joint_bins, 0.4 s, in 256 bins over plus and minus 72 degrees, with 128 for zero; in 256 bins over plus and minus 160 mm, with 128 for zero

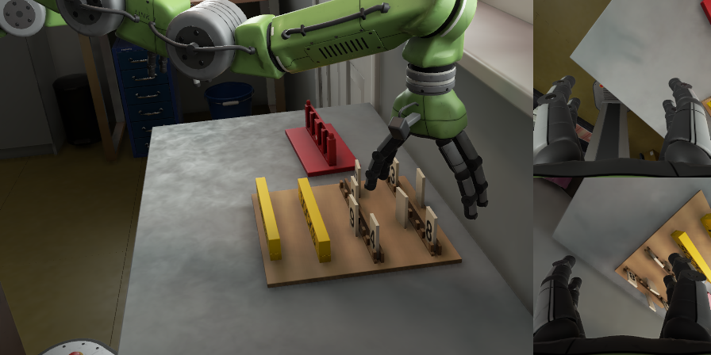R joints 72 64 -7 48 131 133 -31, 275 -784 972, 0 0 -100, 0 100 0, 126, tips 18 -74 147, 18 74 147, -18 74 147, -18 -74 147. L joints -34 5 79 25 127 139 -109, 483 -78 974, 0 0 -100, 0 -100 0, 126, tips 18 74 147, 18 -74 147, -18 -74 147, -18 74 147. Torso joints 728. Base. Camera -406 -1087 1389, 67 58 -47, 62 -78 -8

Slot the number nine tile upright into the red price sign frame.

123 106 140 150 110 152 98 212 128 139 128 128 117 128 128 117 128 128 139 128 128 128 128 128 128 128 128 255 128 128 128 128 128 128 128 128 128 128 128 128 128 128 128 128
